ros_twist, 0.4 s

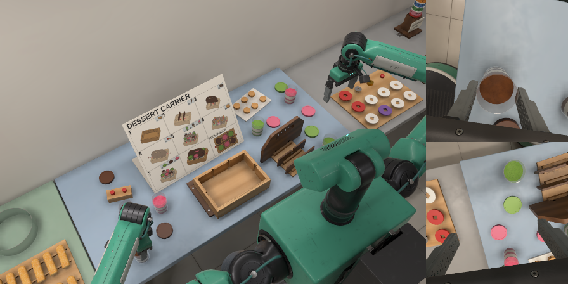R 448 -433 244, 0 0 -100, 0 100 0, 110. L 388 439 73, 0 14 -99, 100 1 0, 53. Base. Camera -158 456 1280, 52 -30 -80, -53 -84 -3

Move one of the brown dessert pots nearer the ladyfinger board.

right_twist: {linear: {x: 0.000, y: 0.000, z: 0.000}, angular: {x: 0.00, y: 0.00, z: 0.00}}
right_gripper: {position: 0.110}
left_twist: {linear: {x: 0.001, y: 0.001, z: -0.003}, angular: {x: 0.00, y: 0.00, z: 0.00}}
left_gripper: {position: 0.068}
cmd_vel: {linear: {x: 0.000, y: 0.000}, angular: {z: 0.000}}
